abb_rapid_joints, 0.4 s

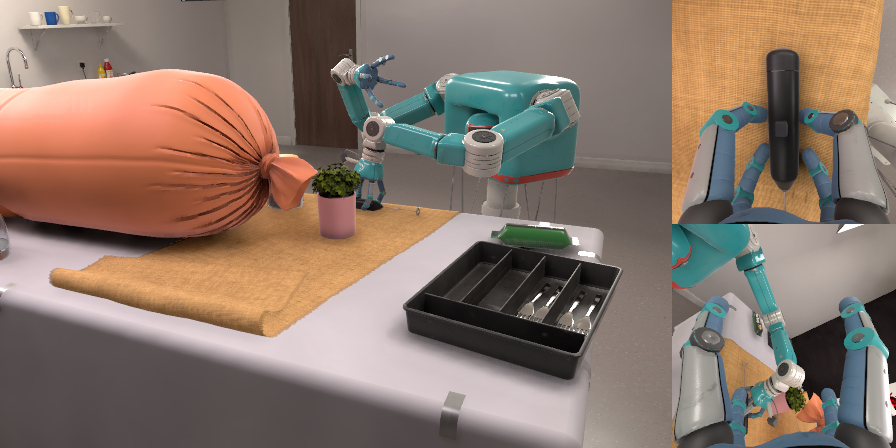R joints 54 32 -6 104 124 -77 42, 389 -85 323, -28 96 -7, 92 29 25, 126, tips 0 -73 123, 72 0 123, 0 72 123, -72 0 123. L joints 71 35 -56 84 -114 88 -36, 560 130 20, 23 -7 -97, -8 -100 5, 43, tips 0 28 124, 30 0 123, 0 -28 123, -36 0 122. Torso joints 426. Camera 1124 1551 516, -30 -89 -34, -94 33 -3
T_ROB_R: MoveAbsJ [53.7,32.3,-6.1,104.0,123.8,-76.9,42.4], vmax, fine, tool0;
T_ROB_R: g_MoveTo 126.1;
T_ROB_R: Set_thumb [0.0,-72.5,123.2];
T_ROB_R: Set_index [72.4,0.0,123.3];
T_ROB_R: Set_middle [0.0,72.4,123.3];
T_ROB_R: Set_ring [-72.4,0.0,123.3];
T_ROB_L: MoveAbsJ [71.1,35.3,-56.1,84.4,-113.7,88.3,-36.3], vmax, fine, tool0;
T_ROB_L: g_MoveTo 42.5;
T_ROB_L: Set_thumb [0.0,28.1,123.6];
T_ROB_L: Set_index [30.3,0.0,123.4];
T_ROB_L: Set_middle [0.0,-27.8,123.5];
T_ROB_L: Set_ring [-36.0,0.0,121.7];
Set_torso [425.8];

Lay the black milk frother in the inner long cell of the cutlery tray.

T_ROB_R: MoveAbsJ [53.7,32.3,-6.1,104.2,123.8,-76.8,42.5], vmax, fine, tool0;
T_ROB_L: MoveAbsJ [72.7,36.9,-55.1,87.0,-112.3,90.5,-34.8], vmax, fine, tool0;
T_ROB_L: g_MoveTo 22.1;
T_ROB_L: Set_thumb [0.0,16.2,119.3];
T_ROB_L: Set_index [13.9,0.0,118.3];
T_ROB_L: Set_middle [0.0,-12.5,117.8];
T_ROB_L: Set_ring [-21.9,0.0,119.7];
